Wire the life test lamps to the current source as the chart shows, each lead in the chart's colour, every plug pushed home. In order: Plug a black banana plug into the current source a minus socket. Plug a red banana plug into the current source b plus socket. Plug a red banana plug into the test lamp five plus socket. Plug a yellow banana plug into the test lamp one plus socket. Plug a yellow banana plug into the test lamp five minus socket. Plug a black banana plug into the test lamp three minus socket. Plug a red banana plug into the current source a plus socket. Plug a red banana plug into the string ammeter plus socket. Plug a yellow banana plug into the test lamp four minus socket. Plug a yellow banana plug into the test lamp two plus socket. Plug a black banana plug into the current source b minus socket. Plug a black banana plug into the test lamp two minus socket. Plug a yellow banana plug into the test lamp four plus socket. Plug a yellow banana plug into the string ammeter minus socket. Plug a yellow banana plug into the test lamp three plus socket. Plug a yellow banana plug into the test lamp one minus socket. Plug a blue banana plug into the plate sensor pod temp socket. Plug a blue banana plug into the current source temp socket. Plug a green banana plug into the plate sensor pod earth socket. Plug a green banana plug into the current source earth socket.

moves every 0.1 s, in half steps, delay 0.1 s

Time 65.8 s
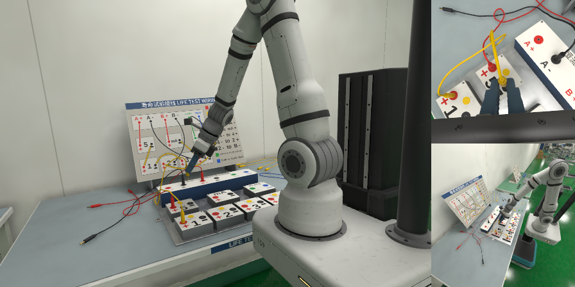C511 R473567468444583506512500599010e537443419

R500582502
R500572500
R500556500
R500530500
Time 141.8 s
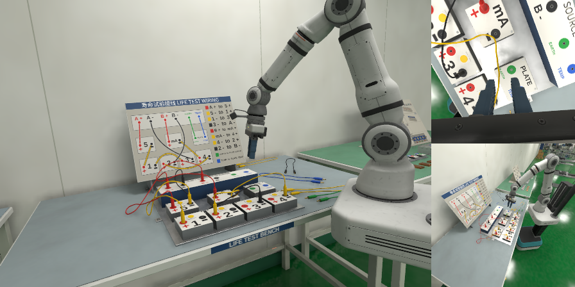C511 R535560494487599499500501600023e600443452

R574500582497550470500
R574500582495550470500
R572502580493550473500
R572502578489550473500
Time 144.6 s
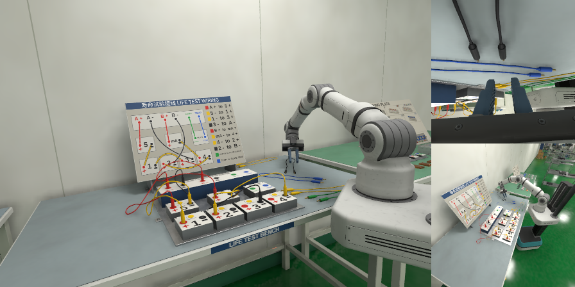C511 R596590566483565426598500478023e615507528

R504550500
R504550500
R502542498
R500530500
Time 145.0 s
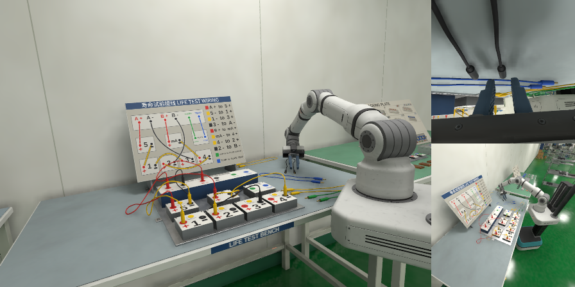C511 R597600566483565426598500478023e615513530

R500516500
hold
hold
R500500500500500500477
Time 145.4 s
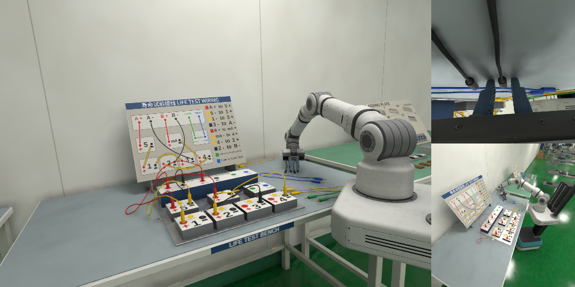C511 R597602566483565426598500478023e615515530

hold
hold
hold
hold
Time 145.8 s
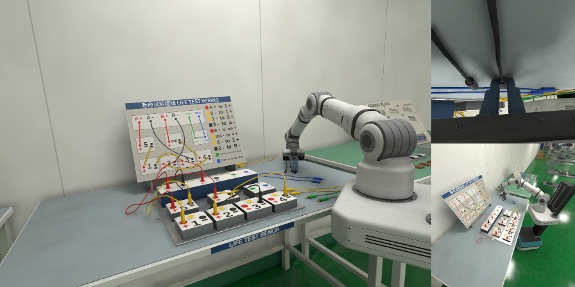C511 R597602566483565426598500478010e615515530

hold
R500474500
R498444498
R496414498504498500500
R493402495506496499500
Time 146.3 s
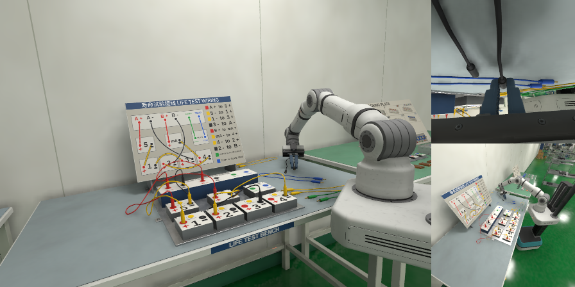C511 R597593565484566427598500478010e615507528

R483392492512494497500
R472388483518492496500
R455394473526488495500
R440408465534486494500
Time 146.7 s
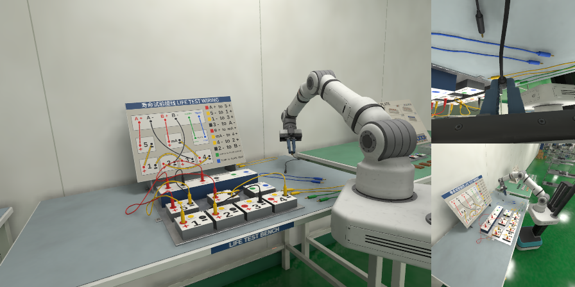C511 R593574563488573433598500483010e612492522

R423428459540482493500
R412444454542482495500
R404460451542482497500
R401470449544482499500
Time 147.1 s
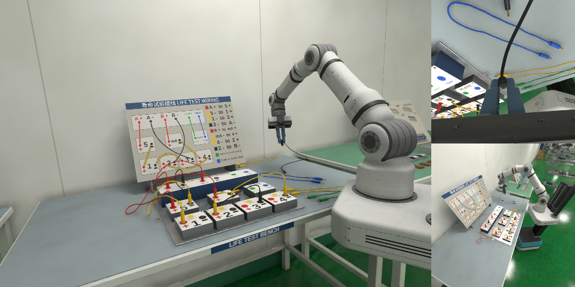C511 R574559553499591458600500496010e602466499

R397478448544480501500
R395484446545480503500
R393488448543482503500
R393490448543482505500
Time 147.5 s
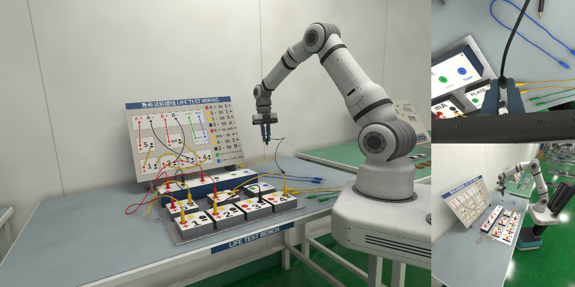C511 R553555543502599488600499510010e595454480

R393494446543482507500
R391496446543482507500
R391496446543482509500
R389498448544480511500
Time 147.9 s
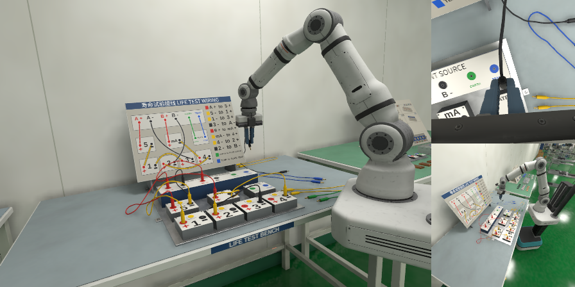C511 R533554533498599514598499521010e592450468

R389500446544480513500
R389504448544480515500
R396508452544480517500
R407516459542480517500
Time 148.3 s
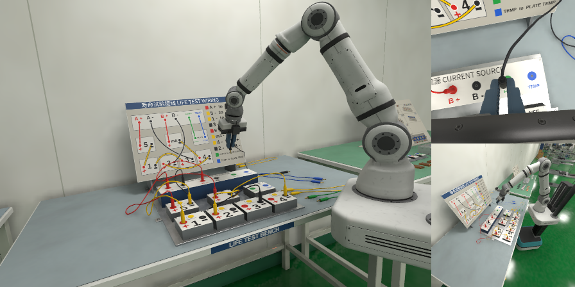C511 R508555521483587546594500535010e584449456

R428532468536482516500
R449550480528486513500
R475568491
R492578497506498503500
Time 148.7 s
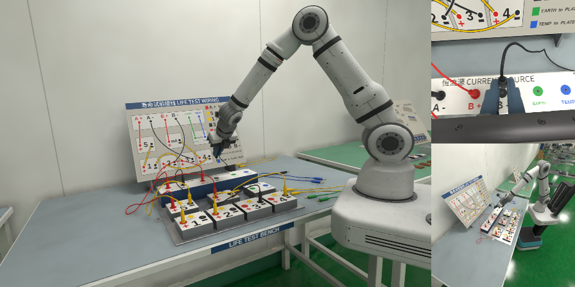C511 R497564515471575559590500544010e574454455

R500572502
R500554502
R500528502
hold
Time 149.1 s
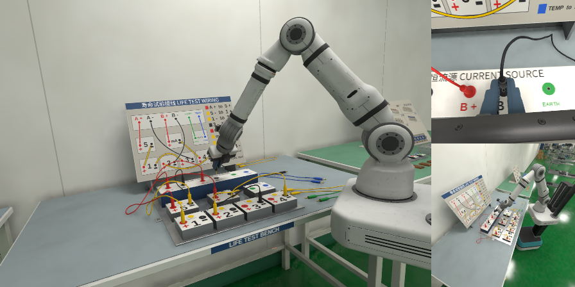C511 R497576515471575559590500544010e567459458

hold
hold
hold
R500508498
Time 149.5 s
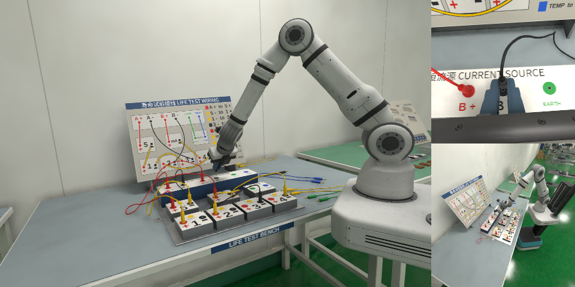C511 R497576515471575559590500544010e567459458

R498516496
R498520498
R500516500
R500514500
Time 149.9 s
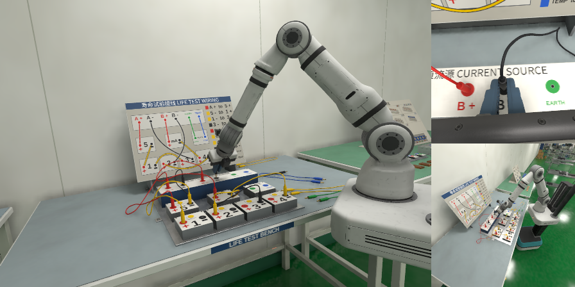C511 R496579515471575560590500544010e565461458

R502512500
R500510500
hold
hold
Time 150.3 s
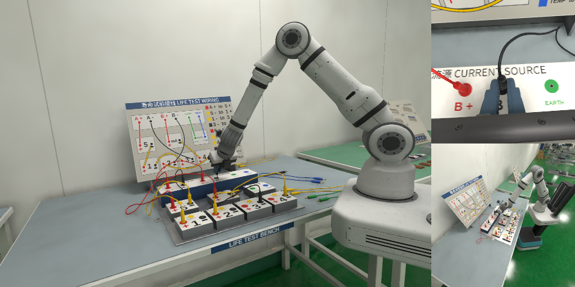C511 R497580515471574561590499544010e565461458

R496504498
R496496498
R492494497
R487494495
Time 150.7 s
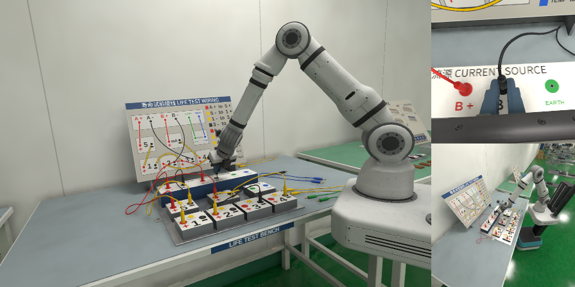C511 R496580515471575560590499544011e565461458

R492502497
R498510498
R502514500
R502516500
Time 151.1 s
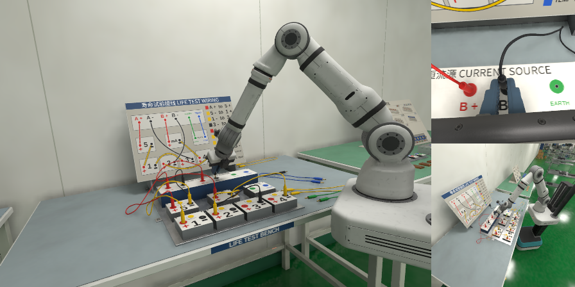C511 R495580515470574560590500544011e564462458

hold
hold
R500506500
R502498500
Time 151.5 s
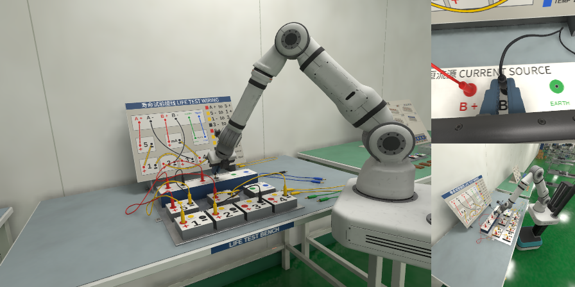C511 R495580515470574560590500544011e564462458

R504494502
R508494503
R506502503
R502510502
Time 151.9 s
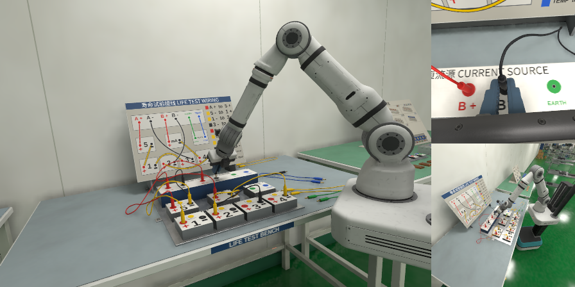C511 R496579515471575559590500544011e565461458

R500514500
R500512500
hold
hold
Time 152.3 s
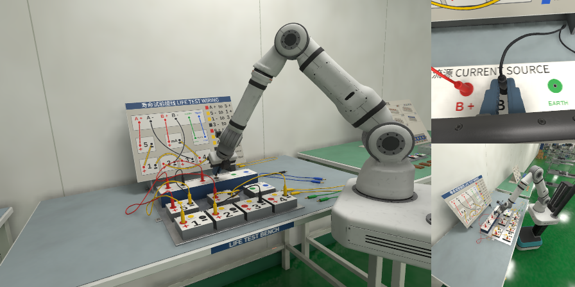C511 R496581515470575560590500544011e564462459

hold
R500514500
R500522500
R500528500
R500528502
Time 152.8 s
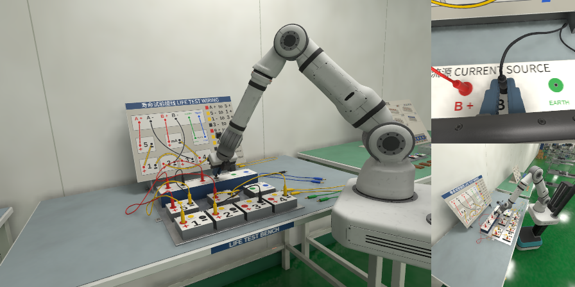C511 R496582515470574561590500544011e563463459

R500530502
hold
R500520500
R500512500
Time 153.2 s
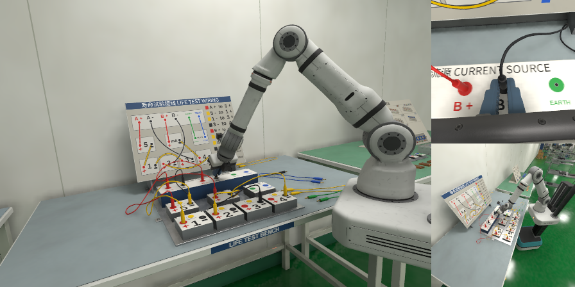C511 R496582515470573561590500544011e563463459

R500510500
hold
hold
R500506500500500500500
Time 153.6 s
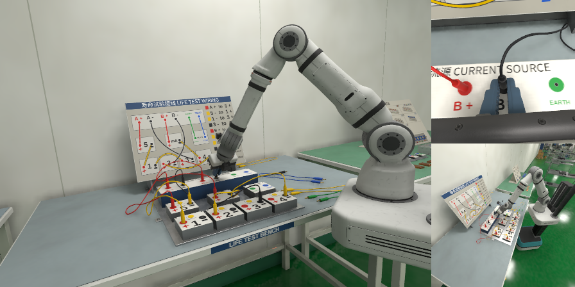C511 R496583515470574561590500544011e563463459

R500502500504500502500
R500508500
R500516500
R500524500
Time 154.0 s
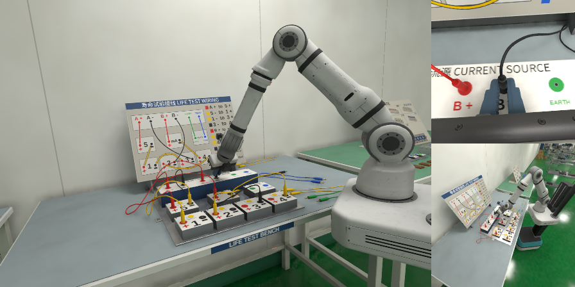C511 R496583515470572562590500544011e563463458

R500530500498500500500
R500528500
R500520500
R500512500
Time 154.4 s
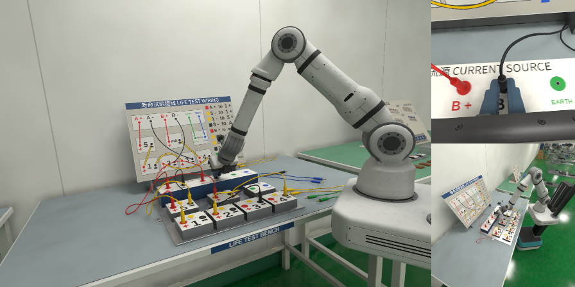C511 R496584515469570564590500544011e561464459

R500502500
R500500500
hold
hold
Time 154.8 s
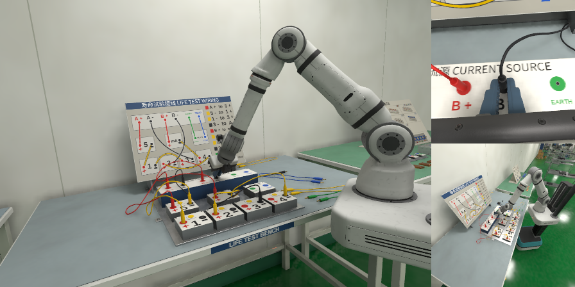C511 R496584515469572562590500544011e562464459

R500500500500500498512
hold
hold
hold
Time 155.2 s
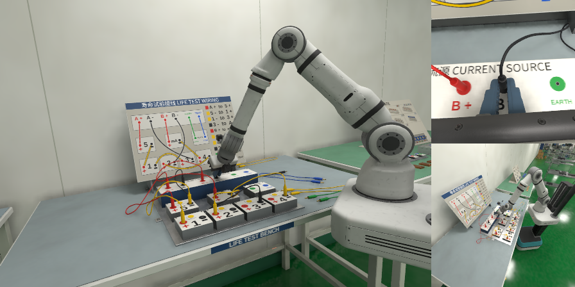C511 R496584515470572562590499544011e562464459

hold
hold
R502496498
R507476487
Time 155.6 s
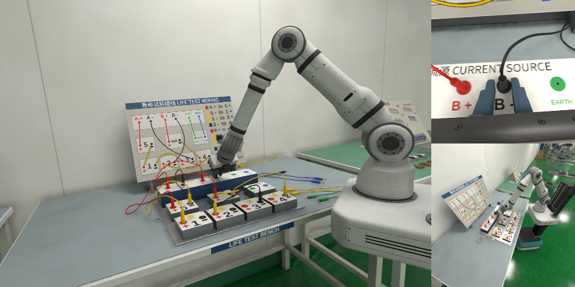C511 R496584515470572562590499544023e562464459

R513452472
R521426457
R526414451498498500500
R531412454492492497500
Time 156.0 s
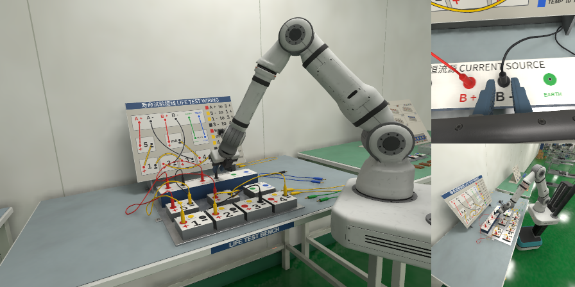C511 R499575510470572562590500544023e568458454

R538420463487488493500
R538442479483484490500
R534466494481482488500
R529482507480482486500
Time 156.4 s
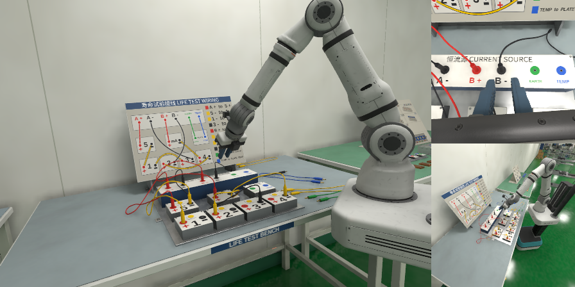C511 R506559502468578554586500551023e585447448

R530486513482482488500
R532488514482480486500
R534490518480480486500
R539494524480476482500
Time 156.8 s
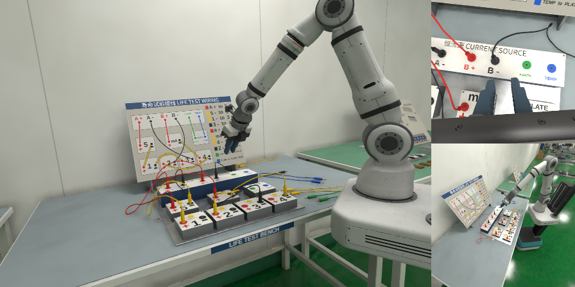C511 R513556505470587538578499563023e594444450

R544494529478474480500
R555492538475468475500
R566494547472464469500
R575496554472460465500
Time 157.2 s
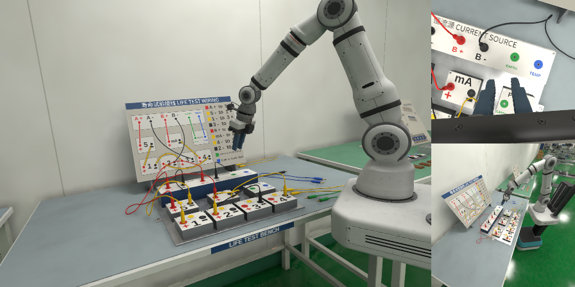C511 R521554511477595522567499574023e596444454

R577498559476460463500
R580500565477460460500
R583502569481462460500
R585504571485462457500
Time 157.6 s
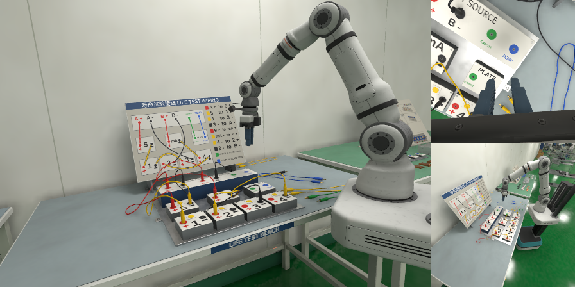C511 R536554523498600501544500590023e594448465

R585504571487460455500
R583508573491460455500
R581512577495460454500
R581514577499460454500
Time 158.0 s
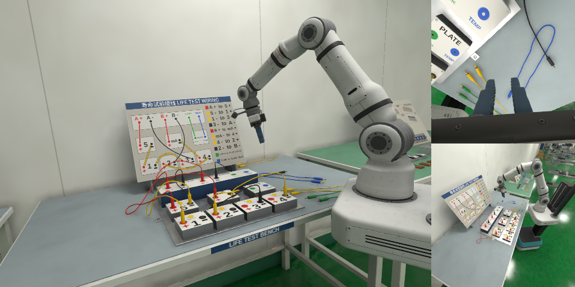C511 R555555539532595495515501599023e588457479

R577518576500460452500
R573526576503460453500
R569536575507460453500
R565554571511460454500
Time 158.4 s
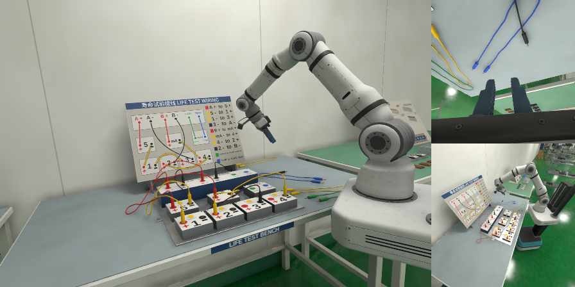C511 R569559552556582504492501600023e584463486

R556576564511460456500
R540594550510468467500
R524604533509476477500
R512596517509484487500
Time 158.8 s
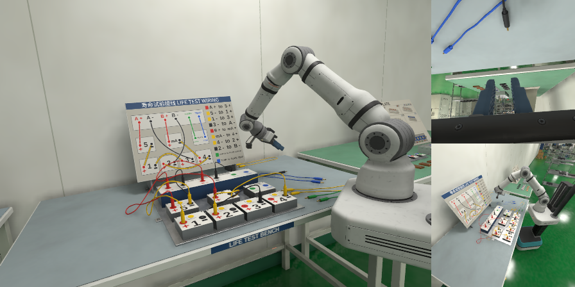C511 R581575566574562526466501594023e577477497

R503582506
R498550502502496498500
R498522500
R500504500
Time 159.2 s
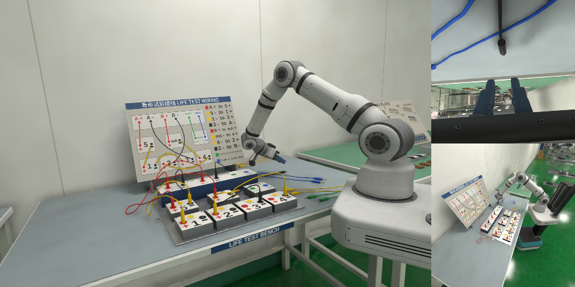C511 R582589567576557531461501592023e574484501

hold
hold
R498518502502500500500
R496536502502498498500
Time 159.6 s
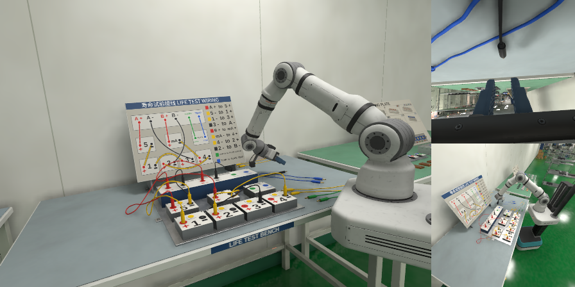C511 R582590567576557532461500592023e574484501

R496548502502498498500
R498546502
R500540502
R500530500
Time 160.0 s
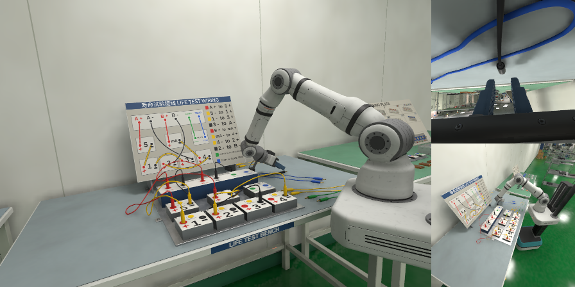C511 R581599568576556533461500592023e571492504

R500516500
R500504500
hold
R502500500500500500477
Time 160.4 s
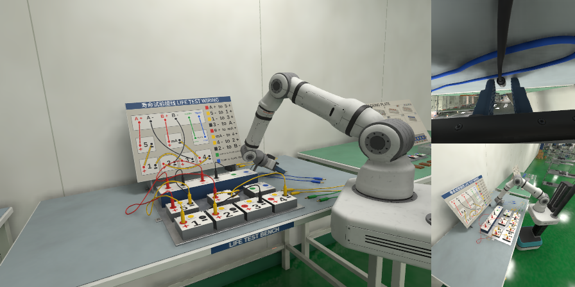C511 R581602568576556533461500592023e570493505

hold
hold
hold
hold
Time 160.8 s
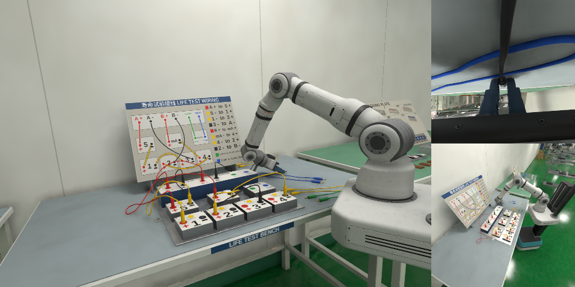C511 R581602568576556533461500592011e570493505

hold
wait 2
R500472500
R500442498
R498410496500502502500
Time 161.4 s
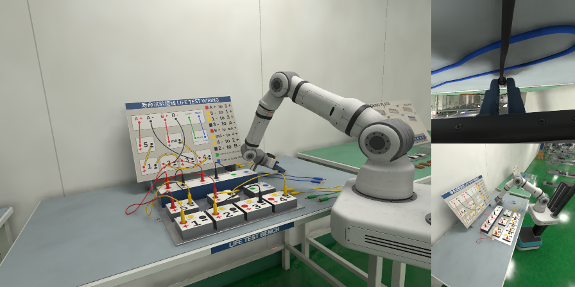C511 R581599568576556533460500592011e571492504

R497396490498504504500
R489386477495510509500
R481386460494518515500
R467396439493526525500
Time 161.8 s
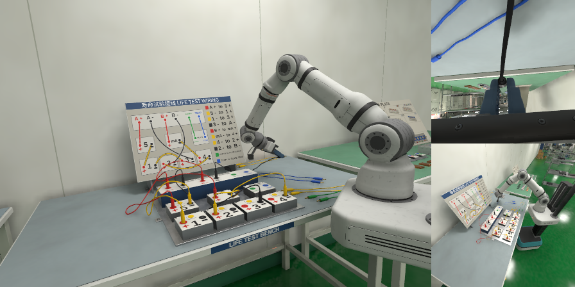C511 R579575563574562527466499594011e577474494

R454412419492532533500
R444434400490538537500
R437452389493540541500
R432466383495540541500
